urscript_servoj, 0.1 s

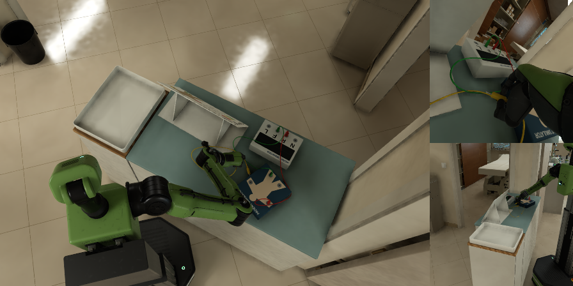R joints -28 54 111 -96 113, 272 -531 897, -2 -24 -97, -4 -97 24, 1, tips 18 34 106, 19 57 108, 6 45 64, -10 43 57. Torso joints 800. Base. Camera -270 -246 2526, 37 -12 -92, -23 -97 3
servoj([-0.4909, 0.9350, 1.9425, -1.6788, 1.9805])
rq_move(252)
set_thumb([0.018, 0.034, 0.106])
set_index([0.019, 0.057, 0.108])
set_middle([0.006, 0.045, 0.064])
set_ring([-0.010, 0.043, 0.057])
set_torso([0.800])
set_base([0.000, 0.000, 0.0000])

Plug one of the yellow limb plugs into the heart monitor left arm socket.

servoj([-0.5350, 1.0168, 1.9721, -1.6339, 1.7627])
rq_move(255)
set_thumb([0.019, 0.038, 0.104])
set_index([0.020, 0.052, 0.106])
set_ring([-0.010, 0.042, 0.057])
set_base([0.000, 0.000, -0.0001])
